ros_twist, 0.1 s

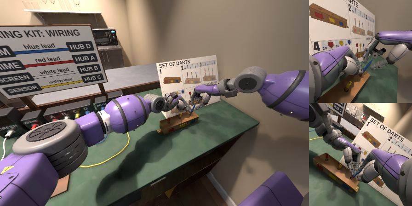R 443 -374 110, 12 13 -98, 98 17 14, 6, tips 15 32 125, 15 61 125, 6 44 74, -10 40 66. L 454 -359 77, -46 -67 -58, -83 56 0, 0, tips 12 -44 124, 17 -51 125, 6 -44 67, -10 -41 60. Base. Head -24 38. Camera 171 -35 428, 72 -32 -62, -41 -91 0

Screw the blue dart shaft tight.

right_twist: {linear: {x: 0.004, y: 0.004, z: 0.001}, angular: {x: -0.03, y: -0.05, z: 0.75}}
right_gripper: {position: 0.006}
right_thumb: {thumb_x: 0.000, thumb_y: 0.000, thumb_z: 0.000}
right_index: {index_x: 0.000, index_y: 0.000, index_z: 0.000}
right_middle: {middle_x: 0.000, middle_y: 0.000, middle_z: 0.000}
right_ring: {ring_x: 0.000, ring_y: 0.000, ring_z: 0.000}
left_twist: {linear: {x: 0.000, y: 0.000, z: 0.000}, angular: {x: 0.00, y: 0.00, z: 0.00}}
left_gripper: {position: 0.000}
left_thumb: {thumb_x: 0.000, thumb_y: 0.000, thumb_z: 0.000}
left_index: {index_x: 0.000, index_y: 0.000, index_z: 0.000}
left_middle: {middle_x: 0.000, middle_y: 0.000, middle_z: 0.000}
left_ring: {ring_x: 0.000, ring_y: 0.000, ring_z: 0.000}
cmd_vel: {linear: {x: 0.000, y: 0.000}, angular: {z: 0.00}}
head: {pan: 0.00, tilt: 0.00}
